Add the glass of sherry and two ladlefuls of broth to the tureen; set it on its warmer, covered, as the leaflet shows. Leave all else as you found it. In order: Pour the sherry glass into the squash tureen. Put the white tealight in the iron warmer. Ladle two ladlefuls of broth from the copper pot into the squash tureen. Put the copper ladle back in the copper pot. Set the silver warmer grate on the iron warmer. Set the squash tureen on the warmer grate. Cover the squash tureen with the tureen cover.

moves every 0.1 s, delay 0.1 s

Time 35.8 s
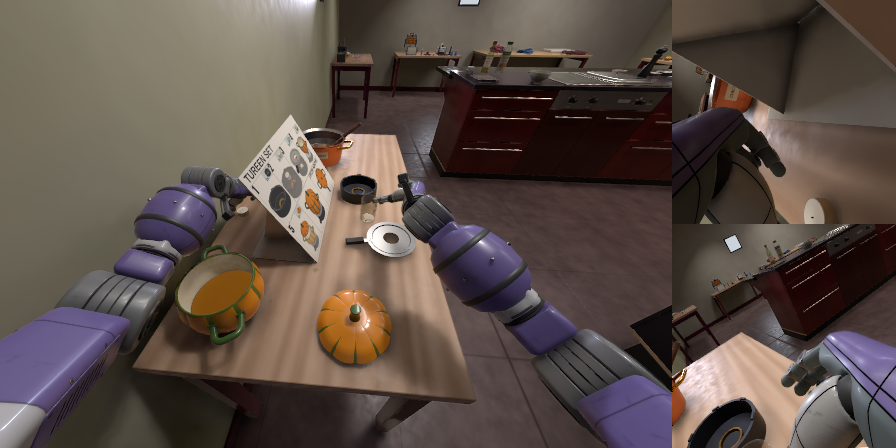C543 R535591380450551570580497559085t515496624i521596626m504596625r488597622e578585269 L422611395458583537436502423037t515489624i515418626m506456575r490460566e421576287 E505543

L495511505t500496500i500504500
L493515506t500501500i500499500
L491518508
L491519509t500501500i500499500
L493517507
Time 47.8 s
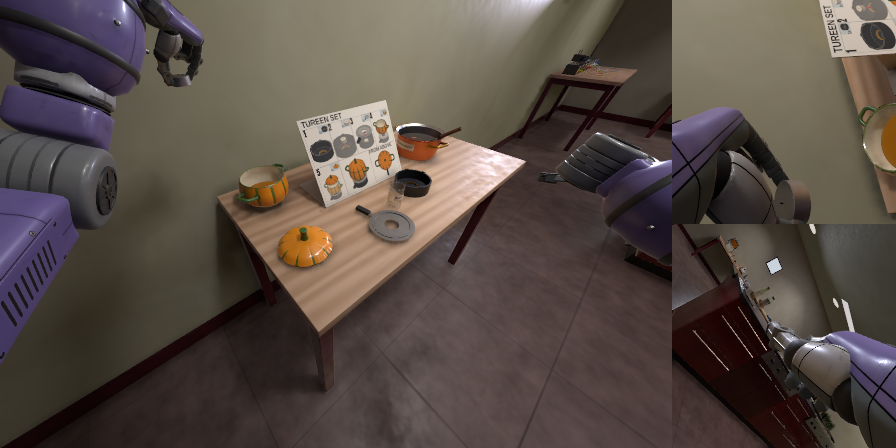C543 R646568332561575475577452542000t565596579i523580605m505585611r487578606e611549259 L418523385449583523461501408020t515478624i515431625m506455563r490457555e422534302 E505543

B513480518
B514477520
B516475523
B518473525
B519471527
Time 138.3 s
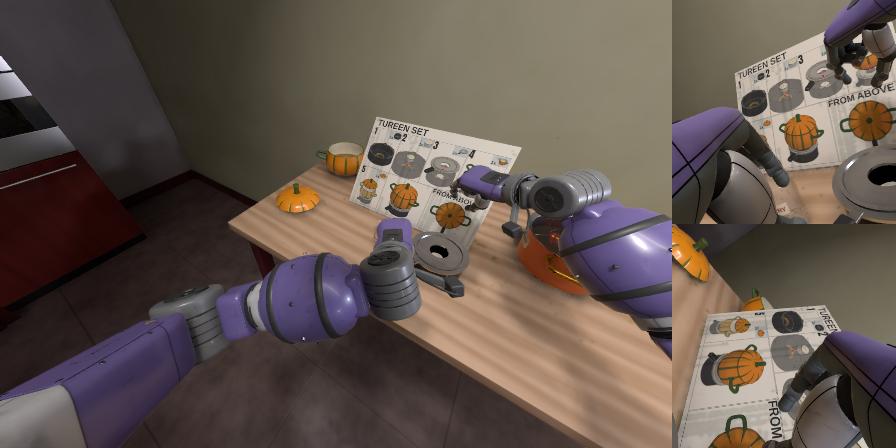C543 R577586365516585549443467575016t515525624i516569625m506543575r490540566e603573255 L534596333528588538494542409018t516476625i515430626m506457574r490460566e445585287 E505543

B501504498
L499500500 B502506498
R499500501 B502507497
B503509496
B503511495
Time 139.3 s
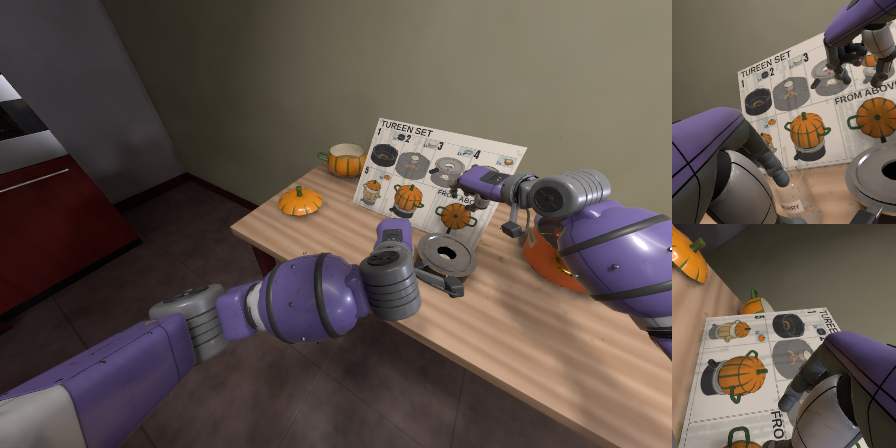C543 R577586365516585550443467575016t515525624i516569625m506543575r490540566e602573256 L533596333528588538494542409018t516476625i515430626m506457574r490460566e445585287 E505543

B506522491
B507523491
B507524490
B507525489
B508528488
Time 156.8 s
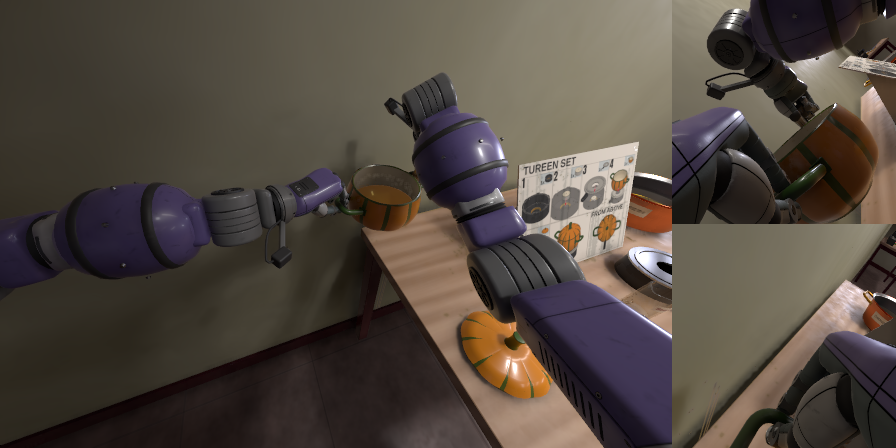C543 R550576375490599513585502552000t516538624i518553625m507545563r490542556e555562292 L500574344537576553433562458000t516462624i517448625m506455563r490457556e395548283 E505543

B490489498
B487484497
B483480496
B479477495
B477474495
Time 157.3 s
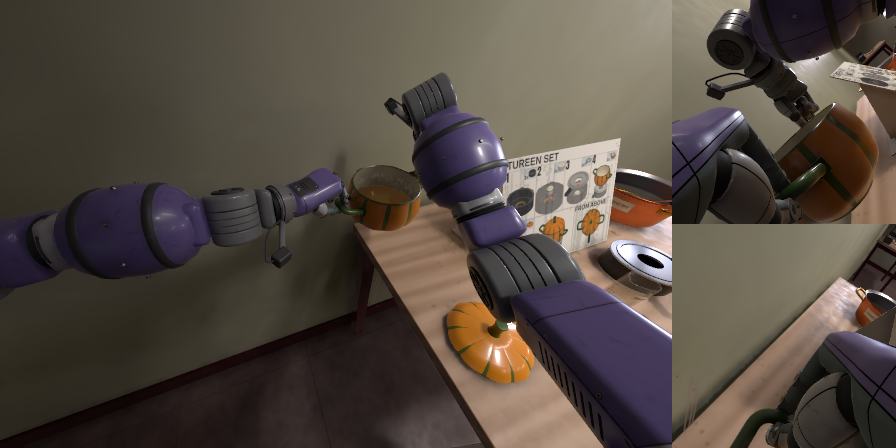C543 R551576375490599513585502552000t516538624i518553625m507545563r490542556e555562291 L500574344537576553433562458000t516462624i517448625m506455563r490457556e395548282 E505543

B475471495
B472468494
Rt503525489r500501499 B470466493
B468464493
B467464493
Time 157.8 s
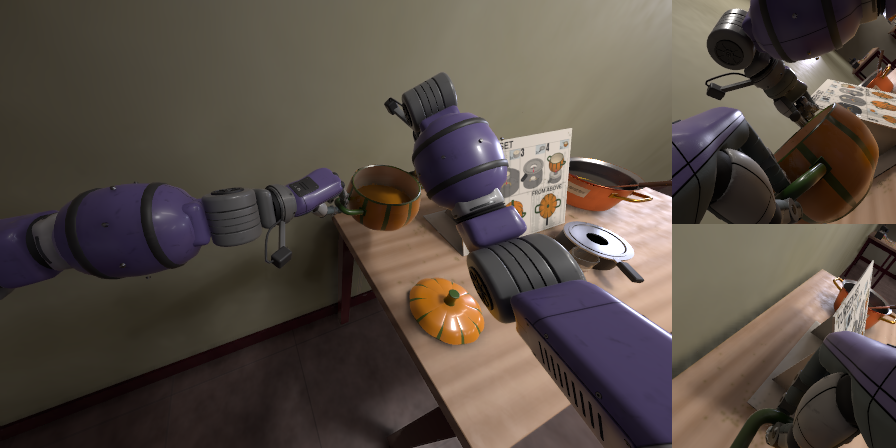C543 R551576375490599513585502552000t516538624i518553625m507545563r490543556e555562291 L500574344537576553433562458000t516462624i517448625m506455563r490457556e395548282 E505543

B466463493
B467463493
B468463493
B469464493
B469465494
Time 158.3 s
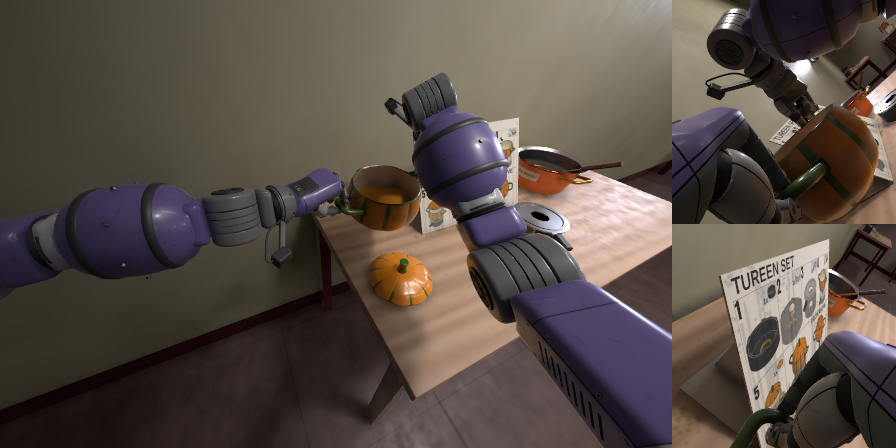C543 R550576375490599513585502553000t516538624i518553625m507545563r490543556e557562290 L500574344537576553433562458000t516462624i517448625m506455563r490457556e397548281 E505543

B472469494
B474471494
B477474495
B480477496
B483481497
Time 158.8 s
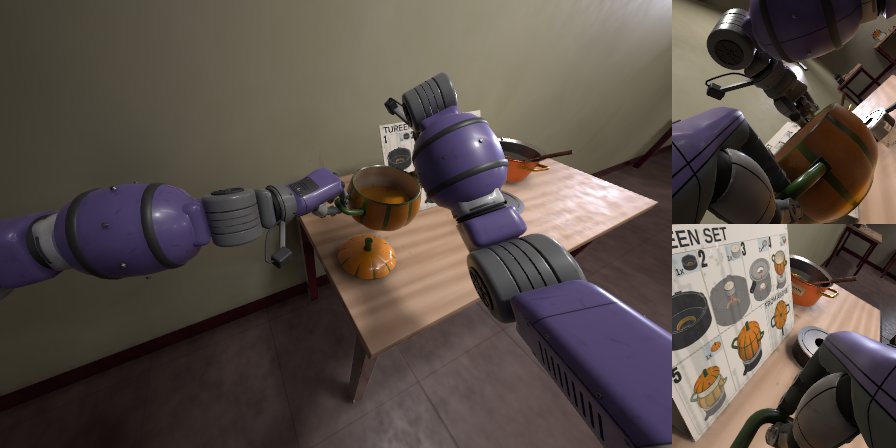C543 R550576375490599513585502552000t516538624i518553625m507545563r490543556e556562291 L500574344537576553433562458000t516462624i517448625m506455563r490457556e396548282 E505543

B486484497
B490489498
B494494499
B498497499
B502497499
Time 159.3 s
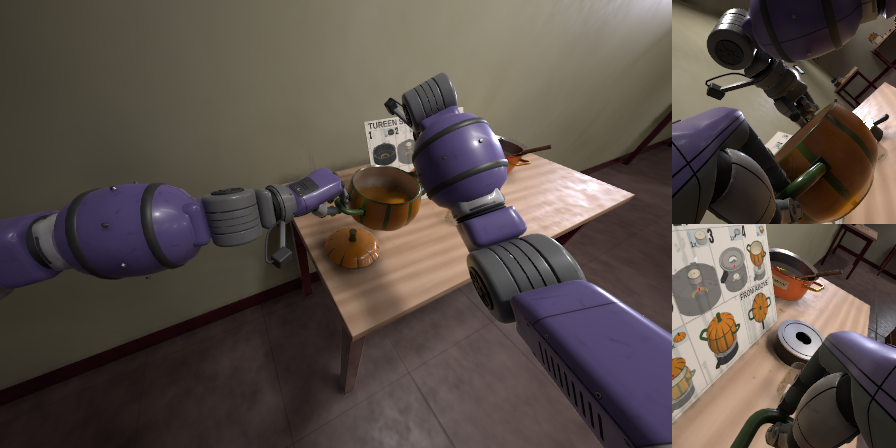C543 R550576375490599513585502553000t516538624i518553625m507545563r490543556e555562292 L500574344537576553433562458000t516462624i517448625m506455563r490457556e394548283 E505543

B505495499
B507490498
B509486497
B512482497
B514479496
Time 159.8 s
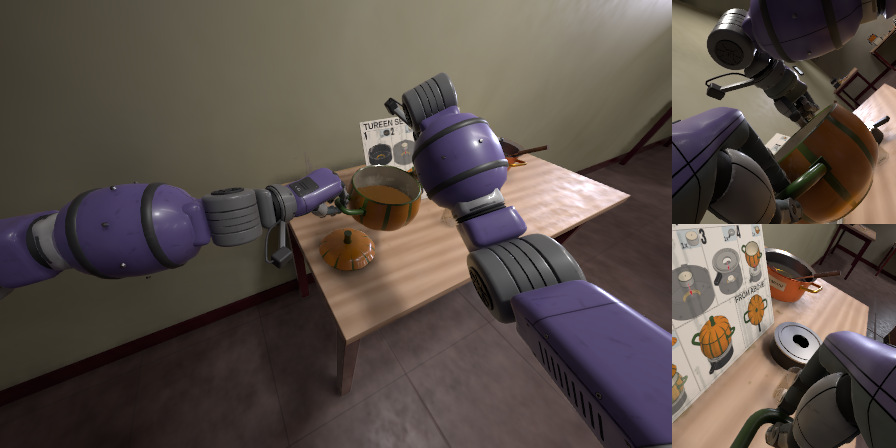C543 R550576375490599513585502552000t516538624i518553625m507545563r490543556e557562293 L500574344537576553433562458000t516462624i517448625m506455563r490457556e396548284 E505543

B517475495
B518473495
B520471494
B522468494
B523466494
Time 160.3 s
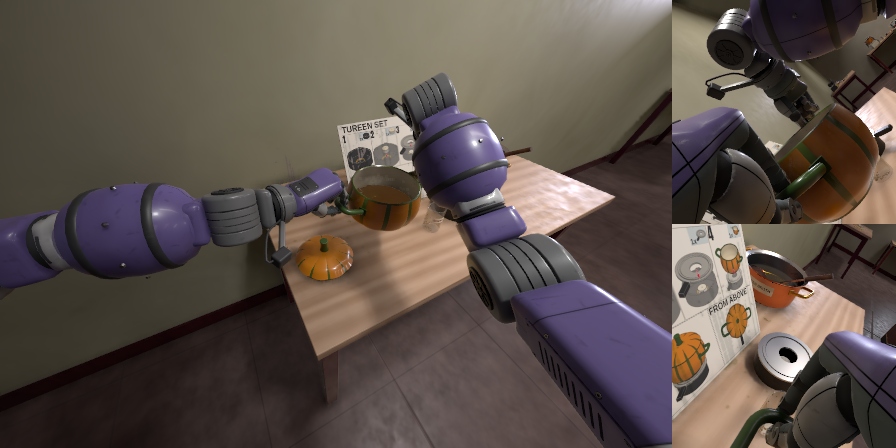C543 R551575375490599513585502552000t516538624i518553625m507545563r490543556e558562293 L500574344537576553433562458000t516462624i517448625m506455563r490457556e397548284 E505543

B524464493
B526462492
B526462492
B527462493
B526462493
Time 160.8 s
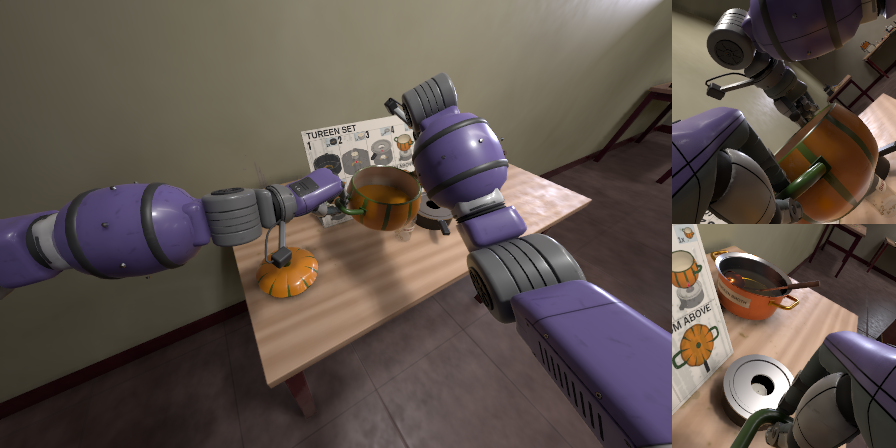C543 R550576375490599513585502552000t516538624i518553625m507545563r490543556e555562292 L500574344537576553433562458000t516462624i517448625m506455563r490457556e395548283 E505543

B526461493
B525463493
Rt504525489i503479490 B525465493
B524466493
B522467493
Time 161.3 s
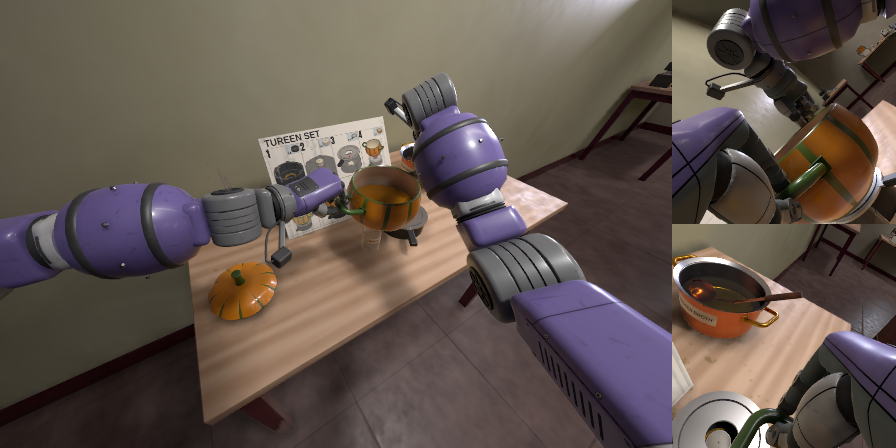C543 R550576375490599513585502553000t516538624i517553625m507545563r490543556e555562292 L500574344537576553433562458000t516462624i517448625m506455563r490457556e395548283 E505543

B520470494
B519473495
B517476496
B515479496
B512482496
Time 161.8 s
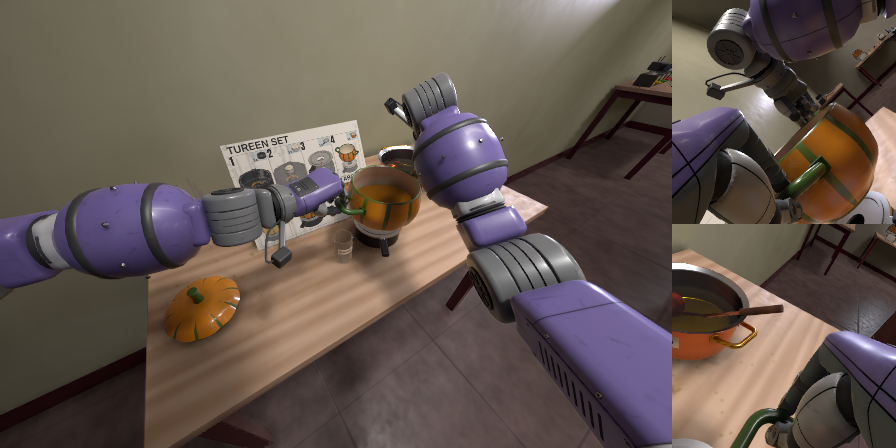C543 R551576375490599513585502553000t516538624i517553625m507545563r490543556e557562292 L500574344537576553433562458000t516462624i517448625m506455563r490457556e396548283 E505543

B509486497
B507490498
B504494499
hold
hold
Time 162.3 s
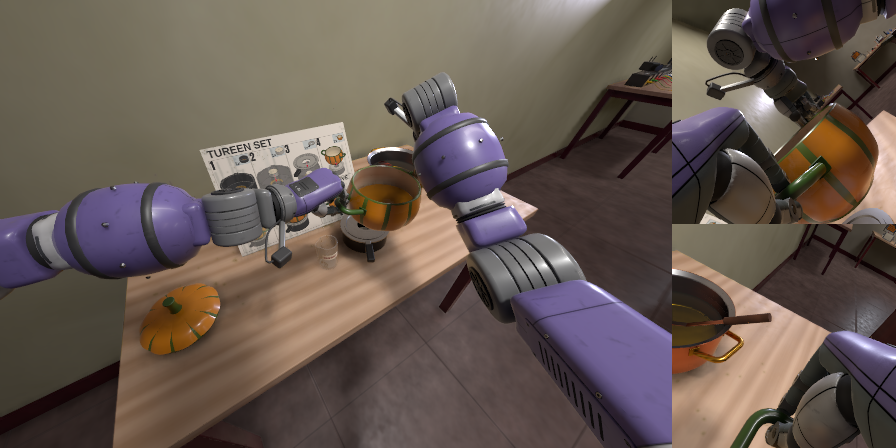C543 R550576375490599513585502553000t516538624i517553625m507545563r490543556e555562292 L500574344537576553433562458000t516462624i517448625m506455563r490457556e395548282 E505543

hold
hold
hold
hold
hold
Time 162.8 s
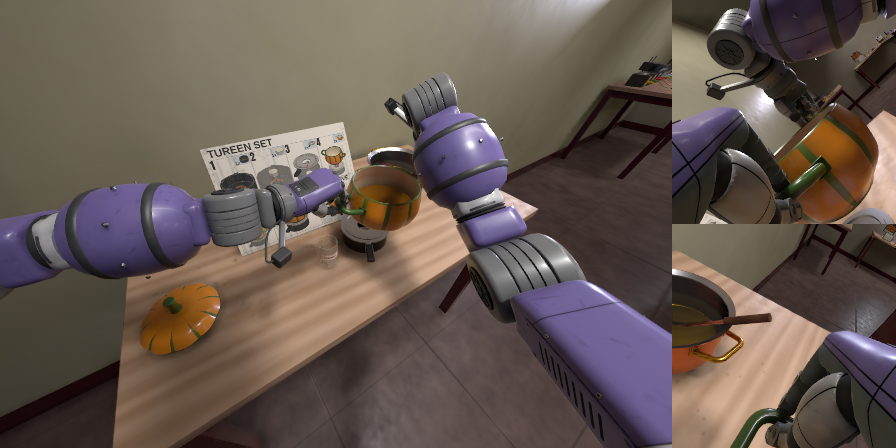C543 R550576375490599513585502553000t516538624i517553625m507545563r490543556e555562292 L500574344537576553433562458000t516462624i517448625m506455563r490457556e395548283 E505543

R500499499500500500500
hold
R500498500 L500498499
hold
hold
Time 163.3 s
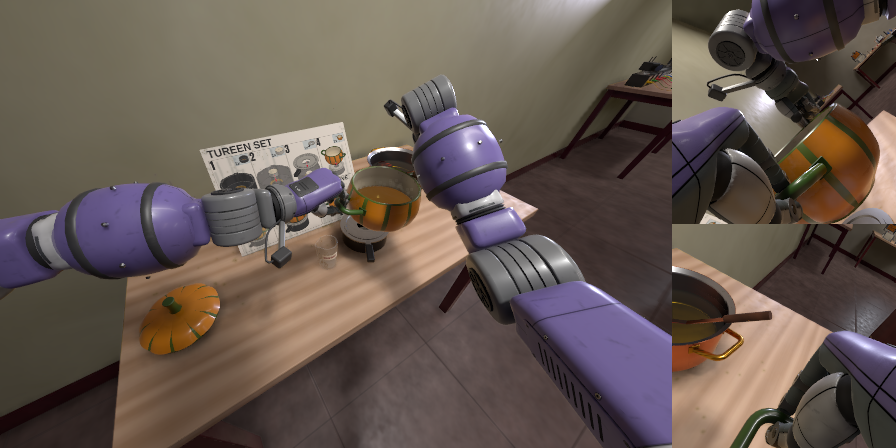C543 R550577375490599512585502553000t516538624i517553625m507545563r490543556e555563292 L500574344537576553433562458000t516462624i517448625m506455563r490457556e395548283 E505543

hold
hold
hold
hold
hold
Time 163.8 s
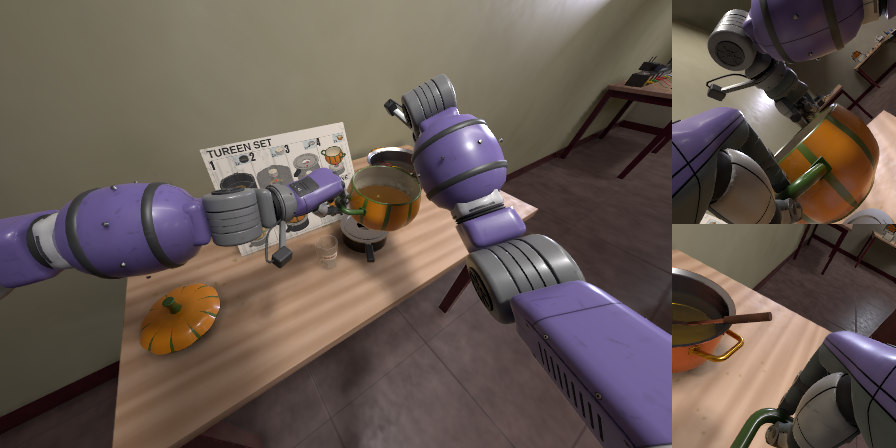C543 R550576375490599513585502553000t516538624i517553625m507545563r490543556e555563292 L500574344537576553433562458000t516462624i517448625m506455563r490457556e395548283 E505543

hold
hold
hold
hold
hold
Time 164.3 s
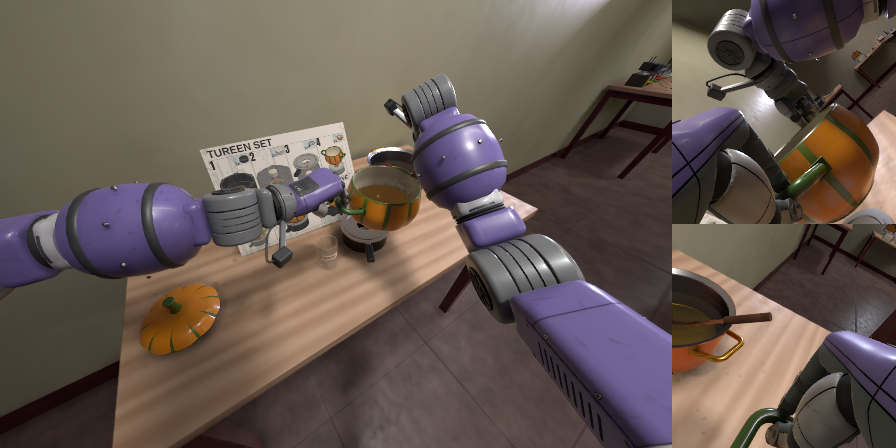C543 R550576375490599513585502553000t516538624i517553625m507545563r490543556e555563292 L500574344537576553433562458000t516462624i517448625m506455563r490457556e395548283 E505543

hold
hold
R500498499500501500500 L498498500500501500500
R500498499500502500500 L497499502500502500500
R501498499500503500500 L496499505500503500500
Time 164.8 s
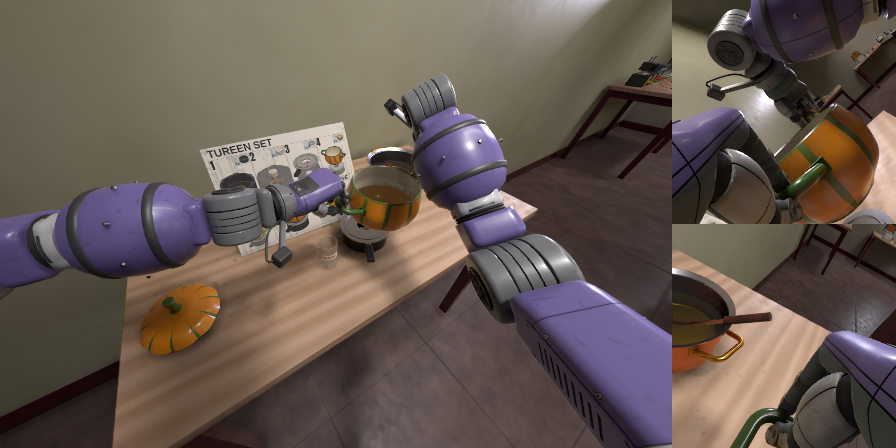C543 R550576375490599513585502552000t516538624i517553625m507545563r490543556e555563292 L500574344537576553433562459000t516462624i517448625m506455563r490457556e395548283 E505543

R501498499500504500500 L495499508500505500500
R501499500500506500500 L494499511500507500500
R500499499500508500500 L492499514500508500500
R500500499500509500500 L491500516500509500500
R500500499500510500500 L491500518500510500500
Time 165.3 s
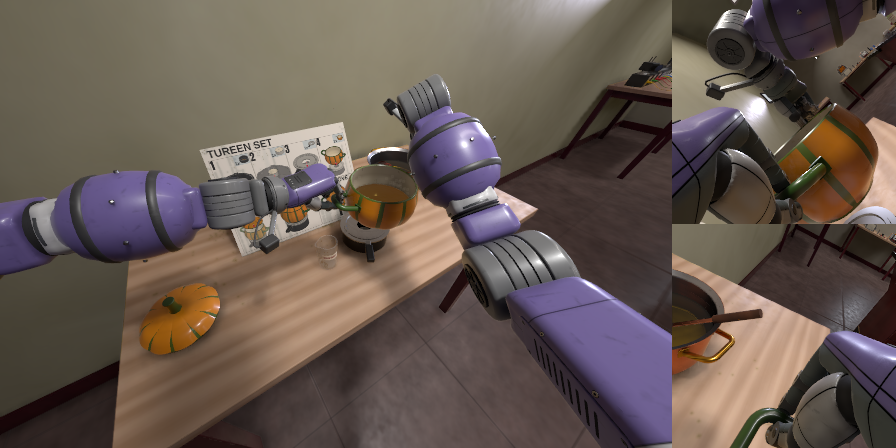C543 R551577375491599514591502542000t516538624i517553625m507545563r490543556e552561293 L497575351543576548428561467000t516462624i517449625m506455563r490457556e395540284 E505543

R500501499500510500500t503525489 L492501518500509500500
R499502499500510500500 L492502519500509500500
R499504498500510500500 L492504519500510500500
R498505498500510499500 L492504519500510500500
R498507499500510499500 L493507519500510500500
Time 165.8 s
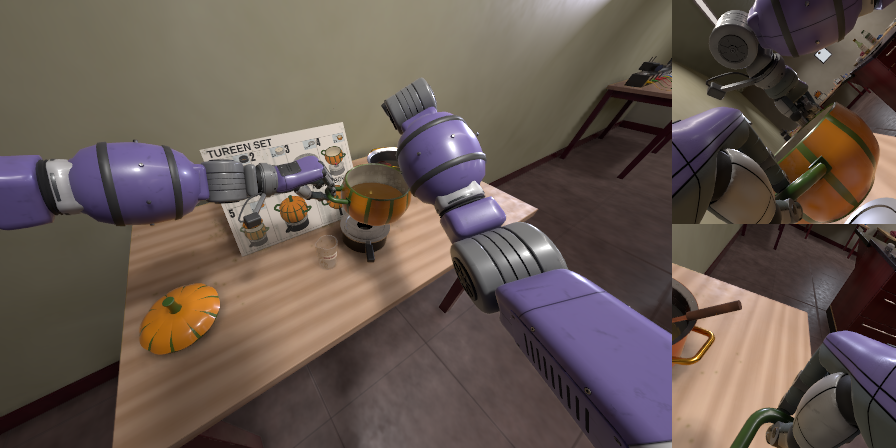C543 R550579375494599515597502524000t516538624i517553625m507545563r490543556e548559294 L493578361552576539424562481000t516462624i517449625m506455563r490457556e402530291 E505543

R498509499500509500500 L493510518500510500500
R498512498500508500500e497498501 L494513516500509500500
R498514498500508500500e500497500 L495514515500508500500
R499514498500507500500e500498501 L496516513500506500500
R499514499500505500500e500499500 L497515510500504500500
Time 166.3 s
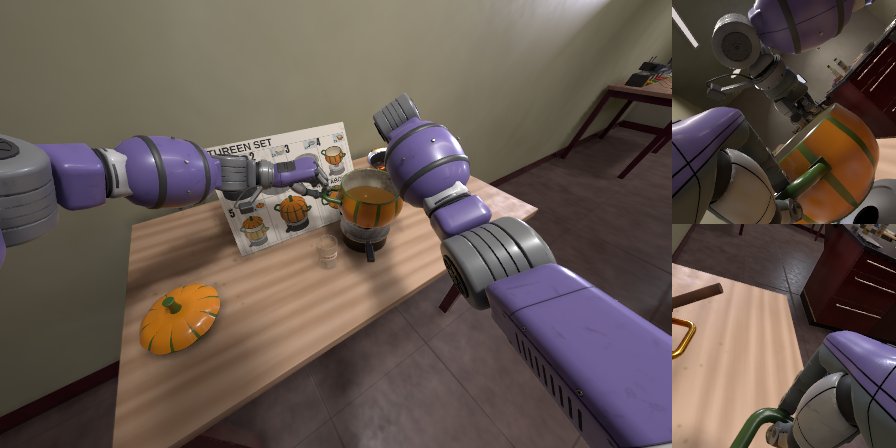C543 R549586374497599515600502509000t516538624i517553625m507545563r490543556e546558294 L490584370557576530422562493000t516462624i517449625m506455563r490457556e412533297 E505543

R499514499500503500500e500501499 L497515506500503500500
R499512499501502500500 L498512503500502500500
R500510498500501500500 L499510501
R500508499 L499508500
R500505500 L499506499
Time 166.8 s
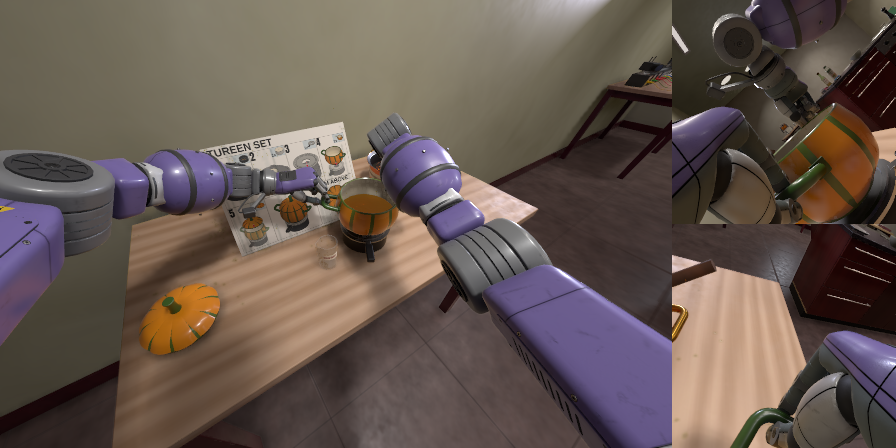C543 R549594374498599516600501503000t516538624i517553625m507545563r490543556e545559294 L490593373559576527421562497000t516462624i517449625m506455563r490457556e420541300 E505543

R500504499 L499504499
R500503499 L499502499
R501502499 L499502499
R501502499
R501503499 L500502500
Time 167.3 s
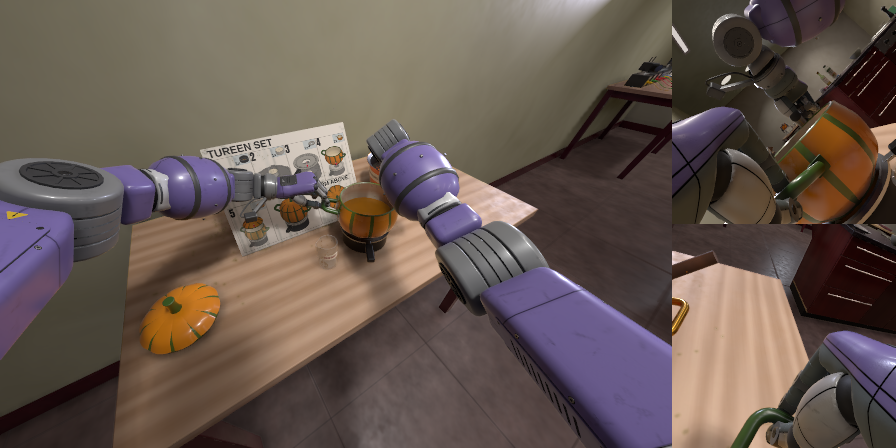C543 R549596375498599516600501503000t516538624i517553625m507545563r490543556e545560294 L489595373559576527421562497000t517462623i517449625m506455563r490457556e420542301 E505543

hold
hold
hold
hold
hold
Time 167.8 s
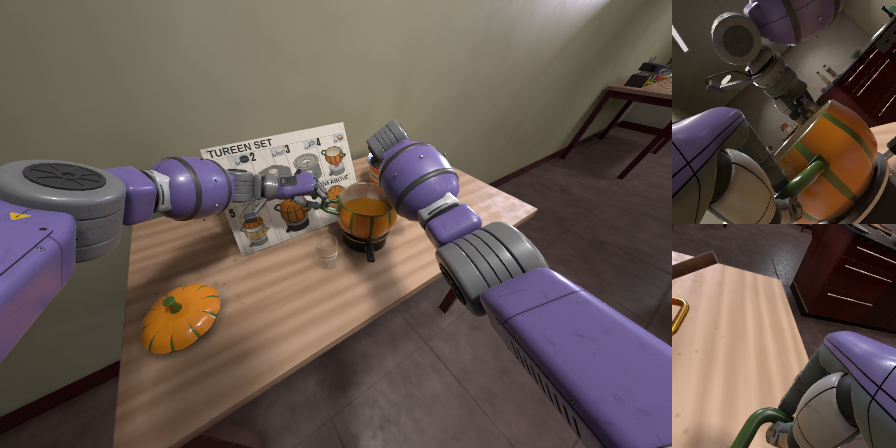C543 R549596375498599516600501503000t516539624i517553625m507545563r490543556e545560294 L489596373559576527421562497000t517462623i517449625m506455563r490457556e420543301 E505543

hold
hold
hold
hold
hold
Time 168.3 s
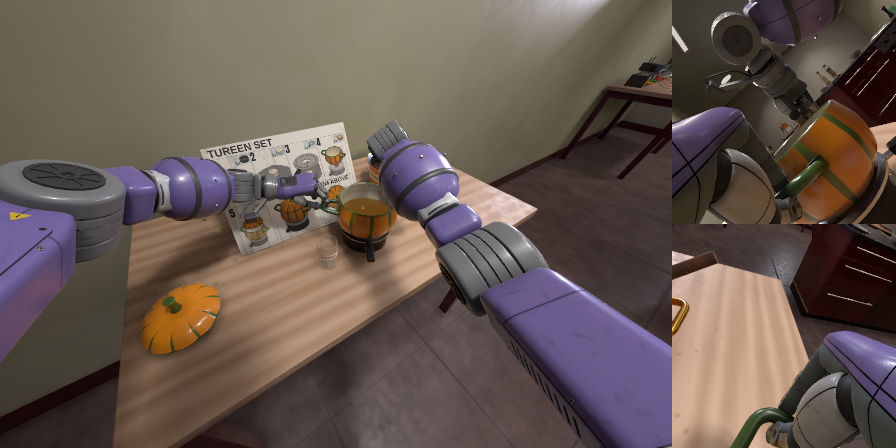C543 R549596375498599516600501503000t516539624i517553625m507545563r490543556e545560294 L489596373559576527421562497000t517462623i517449625m506455563r490457556e420543301 E505543

L500500500
Rt502523490i504480490 Lt503477490i503521490
R501504500t501511496i502490496 L500501500t501489496i501510496
R500504500t501500500i501500500 L500500500t500501500i500501500
Rt500499500i500501500 Li500499500
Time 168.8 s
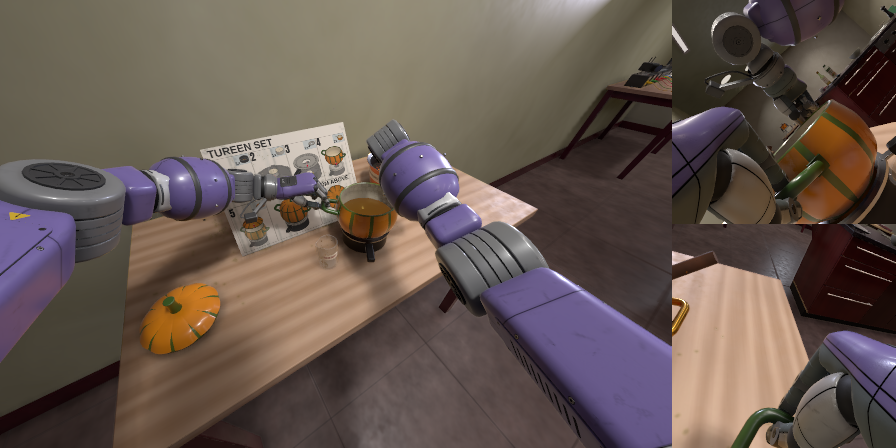C543 R549596375498599516600501503000t516538624i517552625m507545563r490543556e545560294 L489596373559576527421562497000t516462623i517448625m506455563r490457556e420543301 E505543

Rt500499500i499502500 L500500501t500501500
Rt500498500 Lt500501499i500499499
Rt500497500i500504500 Lt500503500i500498500
Rt499491500i499510500m500499504r500498504 Lt500510500i499488499m500500502r500501504
Ri498511500r500497506 Lt499508501i498489500m500501507r500501505
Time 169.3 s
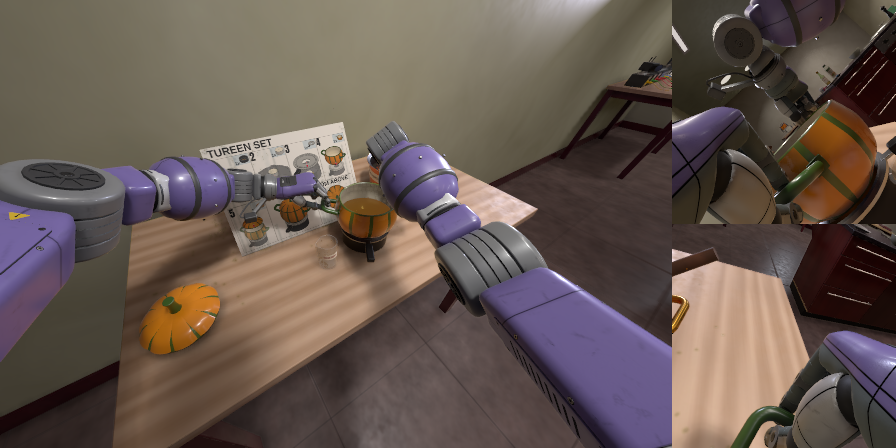C543 R549597375498599516600502503001t516534624i517556625m507545563r490543556e544560294 L489596373559576527421562497001t516466623i517445625m506455563r490457556e420542301 E505543

R500498500m500498505r500498508 L499498499m500501505r500501505
R500496500m500500506 L497497499t499505501i499494501m500502505r500501505
R500492499r500500504e505497501 L495493497t500503500m500501504r500501505
R501487499501500500500i500501501m499501504 L492489495t500499500i499500500
R505483498503500500500 L490483492501499500500t500503500i500496500m500500502
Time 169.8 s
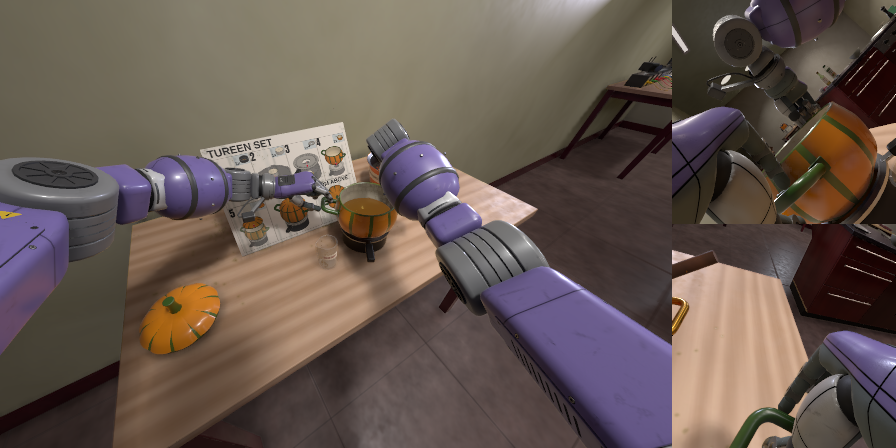C543 R549595374498599516600502503012t515527624i515567625m507543571r490540565e545559294 L488594373559576527421562497015t515475624i515432626m506458570r490459564e418541300 E505543

R510482496506500500500m500500502 L489480488500497500500t500509500i500490500m500499502
R514484494508500501500 L489477485500496500500t500511500i500490500
R517487493509500501500 L490478484500496500500m500499502
R515490494508500500500 L493482486500496500500
R511494496506500500500 L496488490i500499500
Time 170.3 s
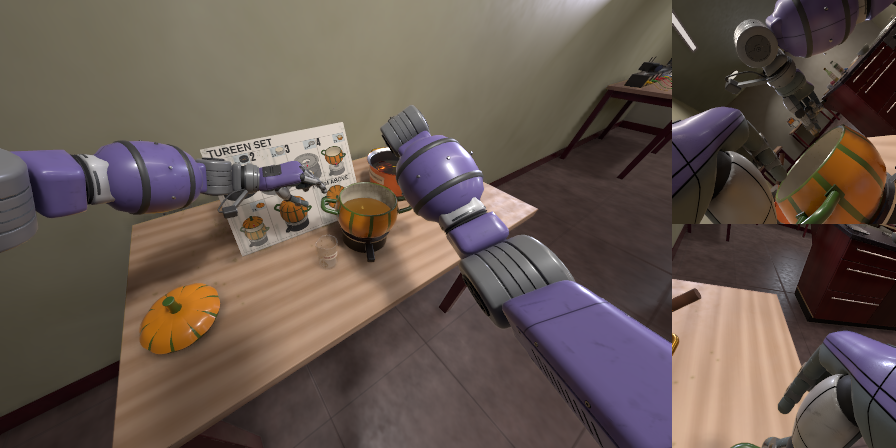C543 R554586372497596527600502503013t515527624i515568626m507543574r490540566e555565291 L482583366557576531421561493030t515485624i515422626m506457574r490459566e405532293 E505543

R506497498 L498493495500499500500
R502499499
hold
hold
hold
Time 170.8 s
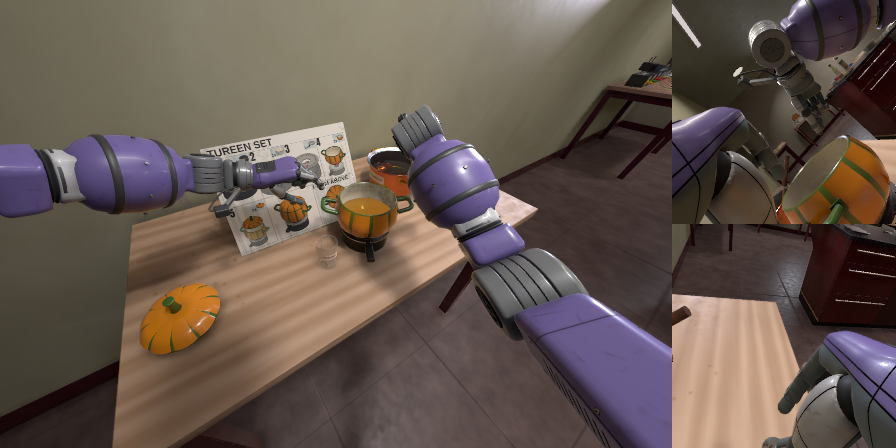C543 R557584371497594533600502503013t515527624i515567626m507543574r490540566e558567289 L481580363556576532422561491032t515486624i515421626m506456574r490459566e401530290 E505543

Rt500498500i500502500m500500501
Rt500489502i500512502m499501513
Rt500476502i504525501m498512534
Rt500470500i506528499m497540546
Rt500473497i505524497m500560534
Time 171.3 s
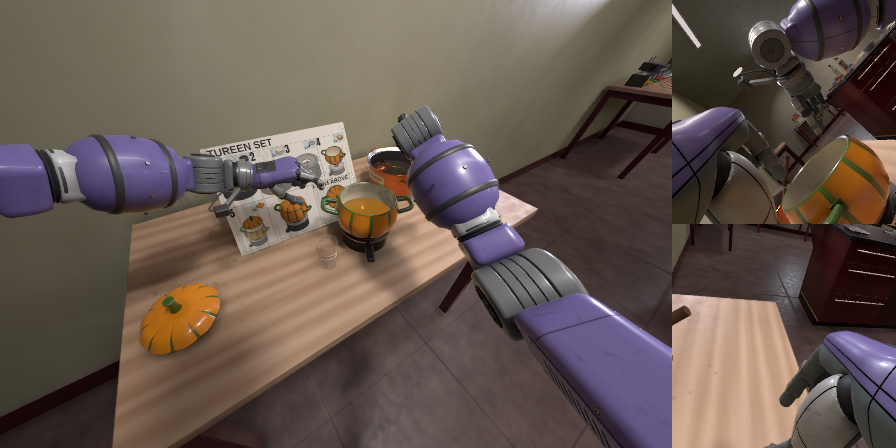C543 R557584371497595533600502503032t515515626i516581628m505544591r490540566e558567289 L481580363556576532422561491032t515486624i515421626m506456574r490459566e401530290 E505543

Ri505513497m502541515
Rt500492498i503506498m502524501
Rm501510499
hold
R499500499501499500500t500509502i501491502m500493500 L499498500500499499500
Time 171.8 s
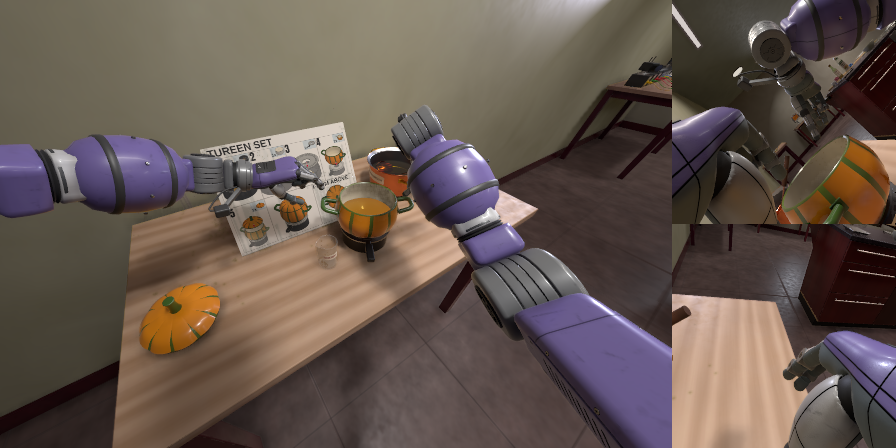C543 R557584371497595532600502503096t515488623i523605624m506604625r490540566e558567289 L481580363556576532422561491032t515486624i515421626m506456574r490459566e401530290 E505543

R497498497501497501500t500511501i501485501m500488500 L496493502
R492496493502494502500t500512501i500485501m500488500 L492486504501498498500
R486494489504489504500t500511500i500489500m500488500 L488476506502497497500
R480493484505484505500t500511500i500488500m500488500 L483468508503496496500
R475490480507480507500t500511500i500490500m500488500 L480461510504495495500
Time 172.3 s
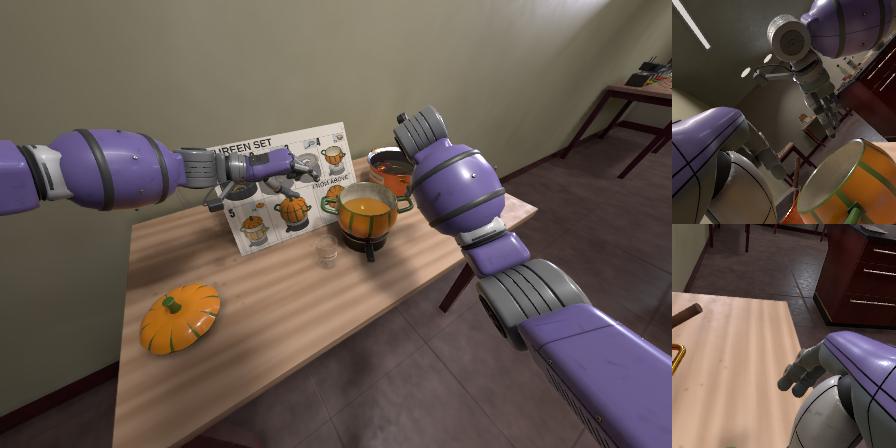C543 R553583368491593535599505513072t515502625i524588625m506591625r490540566e561571287 L478574365557574535424564489032t515486624i515421626m506456574r490459566e399528288 E505543

R470490476508477508500t500509500i500495500m500495500e514521481 L479458511504494494500
R467492475508476508500t500503500i500498500m500496500e513519480 L478457511504494494500
R463494475508475508500t500503500 L479458511504495495500
R460496476508475508500t500503500i500497500m500497500 L482464510503495495500
R457498477507475508500t500501500i500499500m500499500 L485472508502496496500
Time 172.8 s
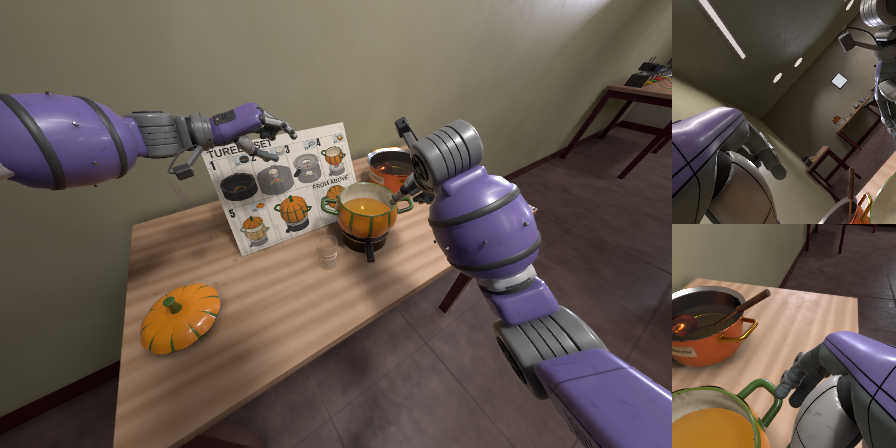C543 R536578356462584539583512554051t515513625i524579625m506580625r490540566e567583277 L467551371560565546432572487032t515486624i515421626m506456574r490459566e393523283 E505543

R455500478507476508500t500501500 L490481505502498497500
R451503477508477509500i500501500 L494489503
R449506477507478508500e495517483 L498496501501499499500
R447509478507479507500e493515485 L500499500500499500500
R446511479506480507500e489514485 L500500500
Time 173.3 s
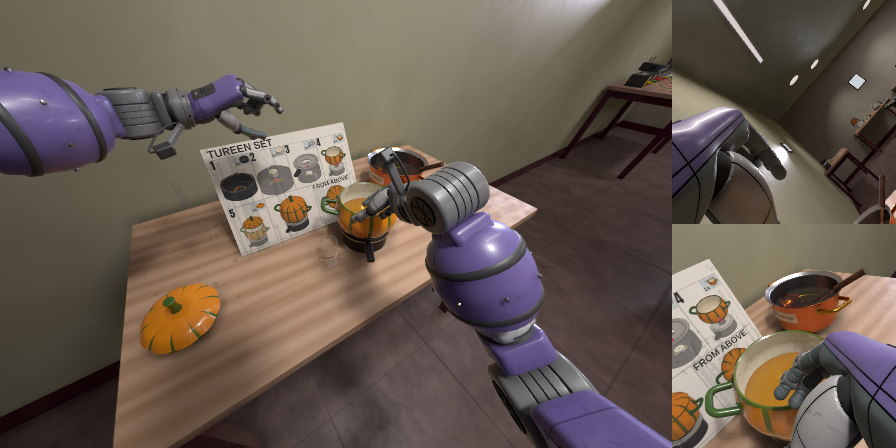C543 R506579342434571525546511588048t515515625i524578626m506578625r490540566e564594265 L462542374561561551436576487032t515486624i515421626m506456574r490459566e392521281 E505543

R446512480506482507500e493509490
R448514482505485506500e496505494 Le501497500
R447516482504486505500e496502499
R447516482504488504500e496498504
R449517483503490503500e493497506
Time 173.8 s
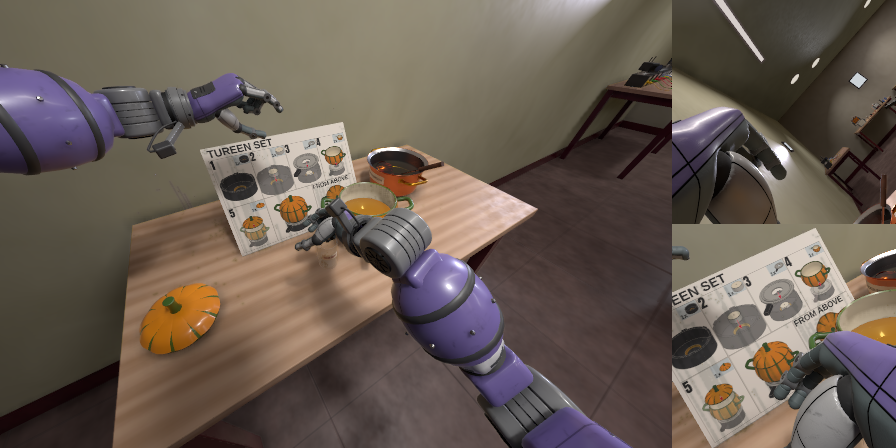C543 R479585331422562511518506598048t515515625i524578626m506578625r490540566e561597262 L462541374561561551436575486032t515486624i515421626m506456574r490459566e392520281 E505543

R448518483503492503500e483502502
R448518482502493503500e473507497
R447519481502494502500e467509493
R450518482502496501500e465507492
R450518481501497501500e465505491
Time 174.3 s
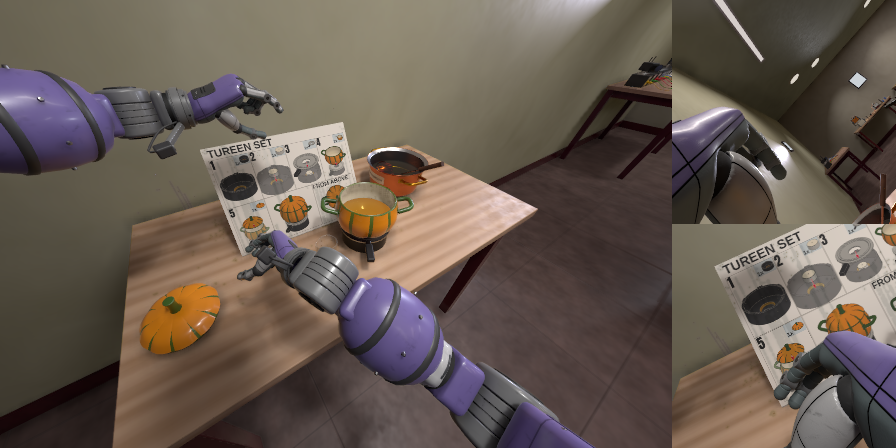C543 R450594321418557501503501600048t515515625i524578626m506578625r490540566e550599262 L462541374561561551436575486032t515486624i515421626m506456574r490459566e392520281 E505543

R455515482501497501500e472500498
R461513484e481494507
R470510488e487492510
R482506493e491494507
R490504495e495497504
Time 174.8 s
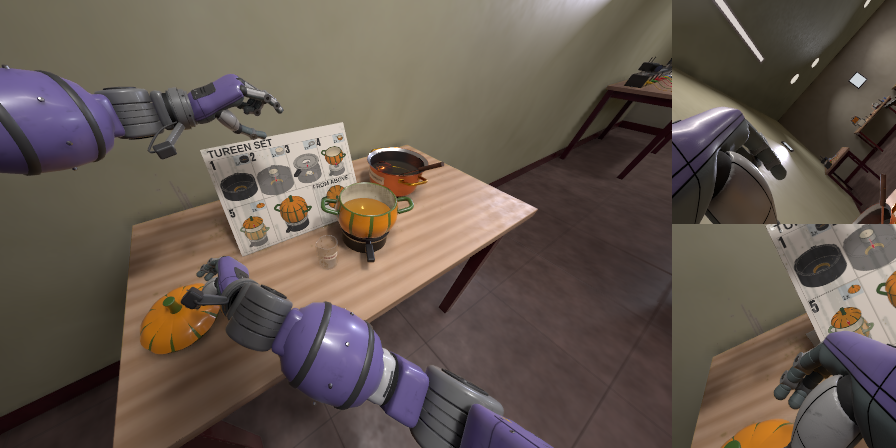C543 R427602312417556499498500600048t515515625i524578626m506578625r490540566e536598263 L462542374561561551436575486032t515486624i515421626m506456574r490459566e392520281 E505543

hold
hold
hold
R497502500t500501500i500499500m500499500
R494504500t500508499i500496499m500496499e498496505
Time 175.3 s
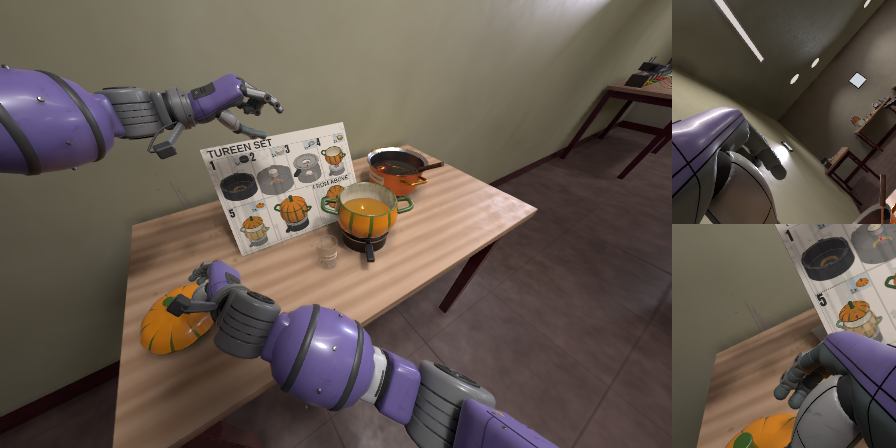C543 R425603310417556499499500600048t515515625i524578626m506578625r490540566e534597264 L462541374561561551436575486032t515486624i515421626m506456574r490459566e392520281 E505543

R490507500500499501500t500502500i500498500m500498500e497493509
R486511500t500506499i500497500m500497500e494492509
R482514499t501514497i499492499m500493498r500500498e488492507
R479515498t500502500i500499500m500499500r500500501e485492506
R480515499t500494501r500500501e485491506
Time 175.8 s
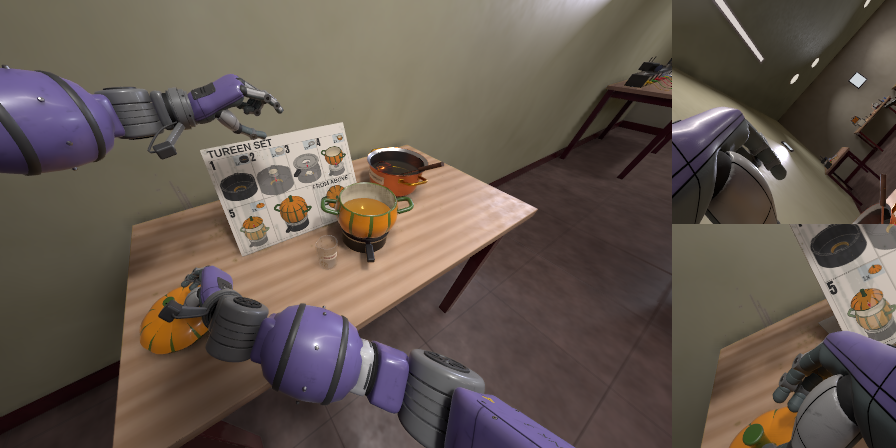C543 R417609310417556498498500600028t516528623i523570625m506572624r490540565e529593268 L462542374561561551436575486032t515486624i515421626m506456574r490459566e392521281 E505543

R484513499t499496501i500499500m500500501e487491506
R489508500t500503500i500496500m500496500e491493505
R493505500e494495504
R497502500t500504500i500496500m500496500
Rt500503500i500496500m500496500
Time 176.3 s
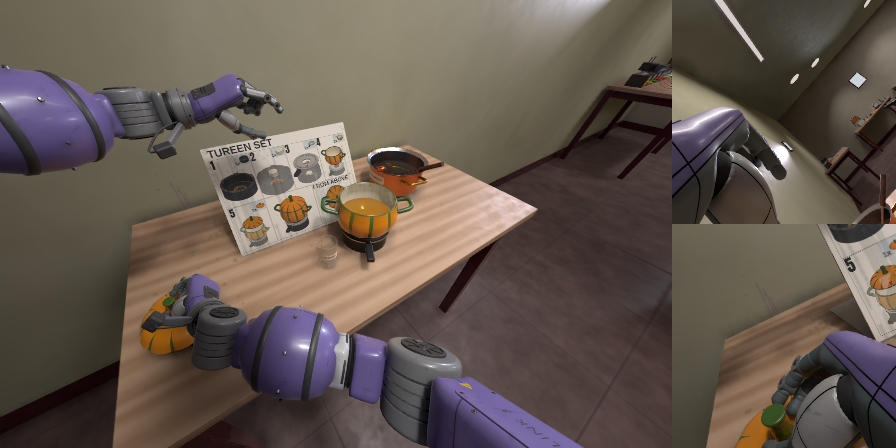C543 R411614310417556498498500600029t515525624i524569625m506570625r490540566e525590270 L462541374561561551436575486032t515486624i515421626m506456574r490459566e392520281 E505543

Ri500496500m500496500
Rt500503500i500496500m500496500
Ri500496500m500496500
Rt500503500i500496500m500496500
Rt499503500i500496500m500496500
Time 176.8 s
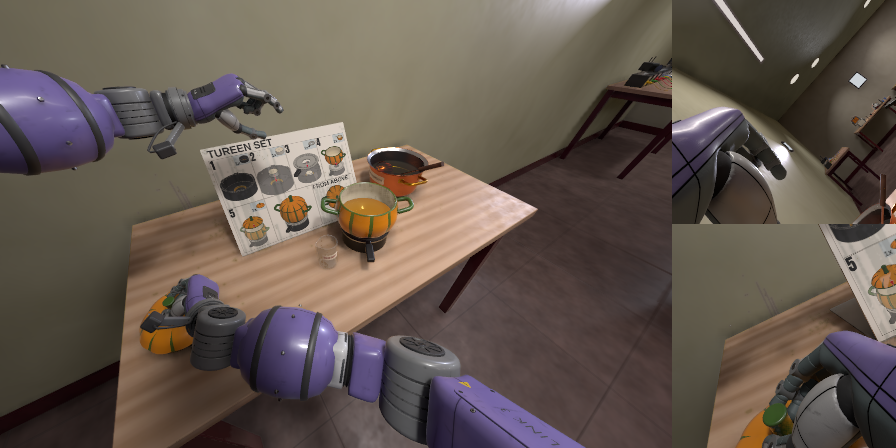C543 R410614310417556498498500600019t516529624i524563625m506564625r490540566e524590270 L462541374561561551436575486032t515486624i515421626m506456574r490459566e392520281 E505543

Rt499499500i500500501m500496500
Rt501509497i499496498m500496498r500500499
Rt502521493i498490496m500492496r500500497
Rt503530488i498486495m500488494
Ri498487495r500500497
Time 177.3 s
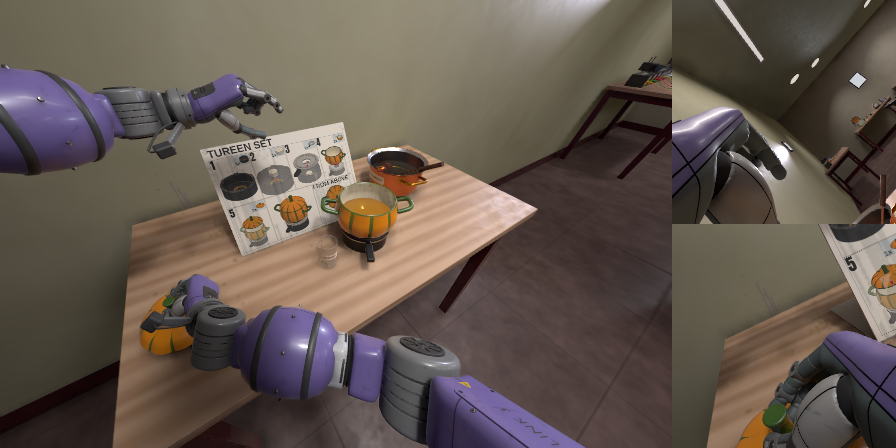C543 R410614310417556498498500600014t515531624i523560625m506561625r490540565e524590270 L462541374561561551436575486032t515486624i515421626m506456574r490459566e392520281 E505543

R500499500i498486495m499487494r500500497
R500495500m499486494
R500489500r500500497e503492510
R503479502e506486517
R508473504500501501500m499486493r500501497e509485517
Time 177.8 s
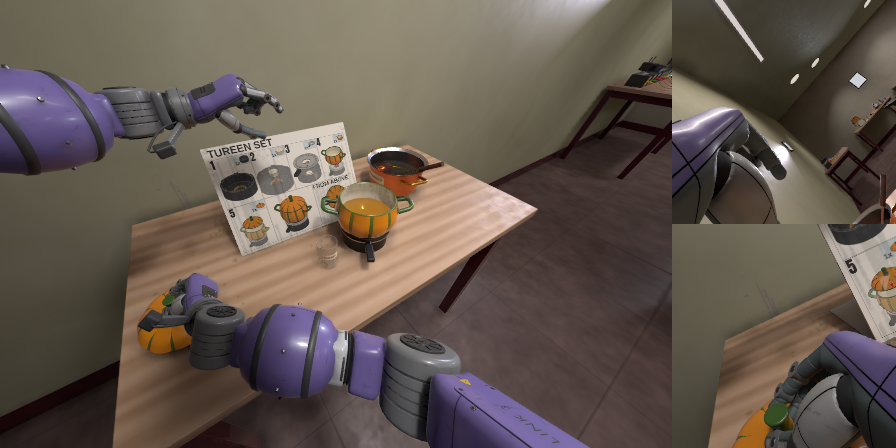C543 R410612310417556498498500600013t515533624i524560625m507561625r490540560e525588272 L462541374561561551436575486032t515486624i515421626m506456574r490459566e392520281 E505543

R517469509500504500500e515482521
R527470514499506500500e521484520
R536473520499508500500t504528488r500501498e528483520
R541476523500509500500e531482519
R543477525500510500500e532485514
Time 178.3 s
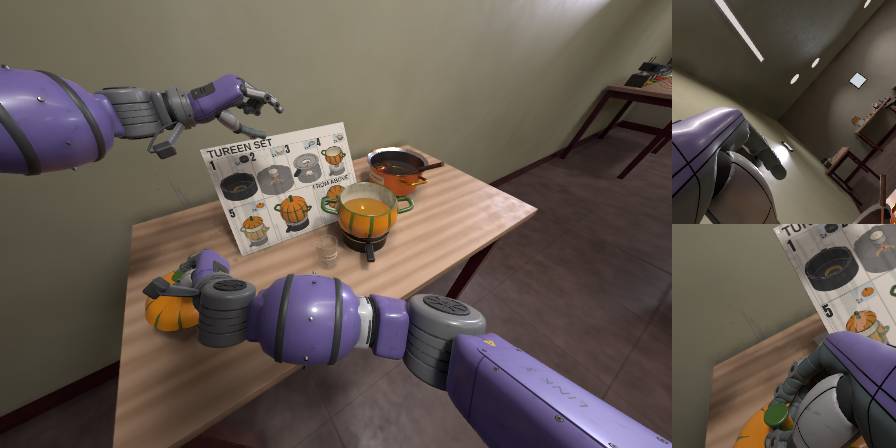C543 R422597316417556505507500600013t515533624i524560625m507561625r490542557e535580282 L462541374561561551436575486032t515486624i515421626m506456574r490459566e392520281 E505543

R545477526500511500500e531489509
R544477525500511500500e530490506
R543478524500510500500e529490504
R544477525501510500500e529489503
R545478526501510500500e528489502
